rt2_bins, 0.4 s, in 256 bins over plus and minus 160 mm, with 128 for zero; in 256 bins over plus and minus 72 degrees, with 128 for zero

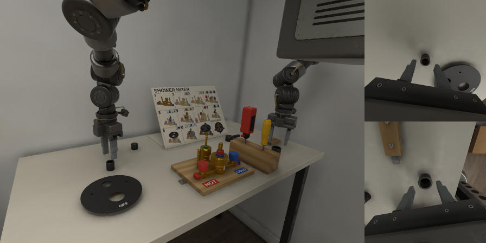R 363 -332 65, -1 0 -100, -96 -27 1, 55. L 595 355 65, 0 0 -100, -96 -27 0, 46. Base. Camera -74 506 386, 79 -54 -29, -56 -83 4

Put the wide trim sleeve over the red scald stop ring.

0 128 129 108 128 128 128 128 128 128 128 128 128 128 149 128 128 128
